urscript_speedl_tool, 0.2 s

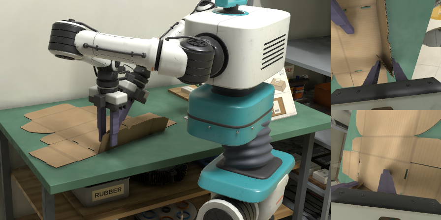R -149 691 1672, -40 86 -32, 55 51 66, 0. L -155 666 1505, 1 100 0, 75 -1 -66, 40. Base. Camera 707, 1 35 94, 100 -4 0

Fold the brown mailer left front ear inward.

speedl(in_tool([0.000, 0.000, 0.000, 0.00, 0.00, 0.00]), a=5) # right
rq_move(255) # right
speedl(in_tool([0.009, -0.002, -0.009, 0.01, -0.01, 0.00]), a=5) # left
rq_move(225) # left
set_base([0.000, 0.000, 0.00])
